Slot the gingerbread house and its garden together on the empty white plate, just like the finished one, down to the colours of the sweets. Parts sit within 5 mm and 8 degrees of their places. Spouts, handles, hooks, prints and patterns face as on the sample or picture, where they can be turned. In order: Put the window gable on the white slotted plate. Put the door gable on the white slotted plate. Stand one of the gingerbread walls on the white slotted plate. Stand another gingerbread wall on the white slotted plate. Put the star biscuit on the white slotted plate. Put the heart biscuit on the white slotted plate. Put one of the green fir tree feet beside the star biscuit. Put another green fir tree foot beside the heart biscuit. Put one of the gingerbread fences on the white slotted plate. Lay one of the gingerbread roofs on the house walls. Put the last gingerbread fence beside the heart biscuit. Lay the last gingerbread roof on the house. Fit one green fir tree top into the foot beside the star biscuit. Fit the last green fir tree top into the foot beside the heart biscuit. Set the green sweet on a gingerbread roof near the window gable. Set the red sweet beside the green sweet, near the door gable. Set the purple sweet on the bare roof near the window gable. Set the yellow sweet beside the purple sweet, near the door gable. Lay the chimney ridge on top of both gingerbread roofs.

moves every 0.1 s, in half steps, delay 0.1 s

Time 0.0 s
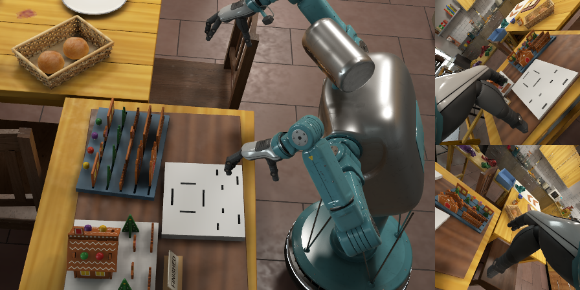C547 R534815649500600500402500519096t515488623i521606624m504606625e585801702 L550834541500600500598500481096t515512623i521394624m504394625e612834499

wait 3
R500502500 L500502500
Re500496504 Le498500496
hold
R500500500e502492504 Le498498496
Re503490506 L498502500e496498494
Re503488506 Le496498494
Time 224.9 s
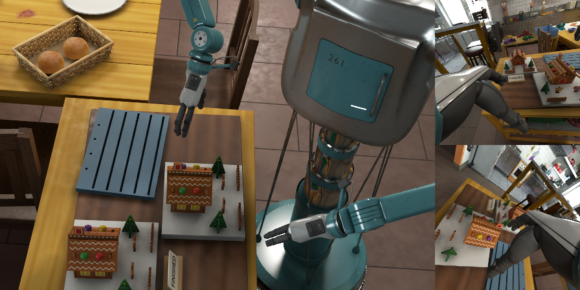C547 R510838590500600500459500409096t515488623i521606624m504607625e499753673 L573841502480587546592500539096t515512623i521394624m504394625e672787511

done
